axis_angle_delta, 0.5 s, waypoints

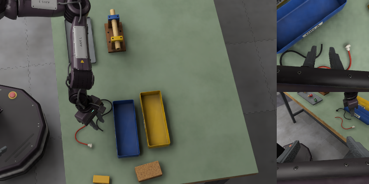R 381 -113 248, -3 81 -59, 98 12 13, 110. L 569 228 67, 43 4 -90, 10 -100 0, 29. Camera 998 -175 1764, -22 33 -92, 76 65 6

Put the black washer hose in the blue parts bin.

right position: 0.0 0.0 0.0; rotation: 0.37 -0.93 -0.01 0.1
left position: 0.1 0.1 -0.6; rotation: 0.00 0.71 -0.71 1.0
